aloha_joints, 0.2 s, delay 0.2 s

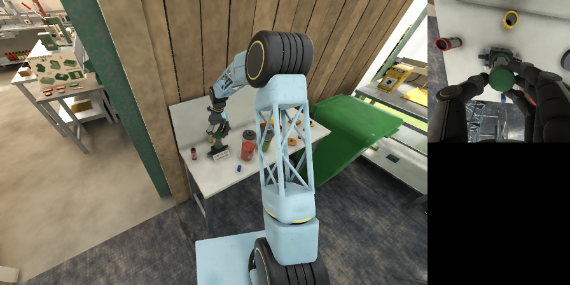R joints 2 37 10 96 -8 48 76, 760 64 184, 0 0 -100, 44 -90 0, 47, tips 0 -29 176, 30 25 178, 0 41 178, -30 21 177. Torso joints 523. Camera 20 192 876, 69 -10 -72, -14 -99 0
[0.037, 0.644, 0.178, 1.669, -0.145, 0.839, 1.320, 0.31, 0.000, -0.029, 0.176, 0.030, 0.025, 0.178, 0.000, 0.041, 0.178, -0.030, 0.021, 0.177, 0.523]

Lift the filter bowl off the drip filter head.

[0.184, 0.665, 0.378, 1.674, -0.311, 0.858, 0.669, 0.21, 0.000, -0.013, 0.170, 0.030, 0.017, 0.176, 0.000, 0.030, 0.176, -0.030, 0.017, 0.176, 0.524]
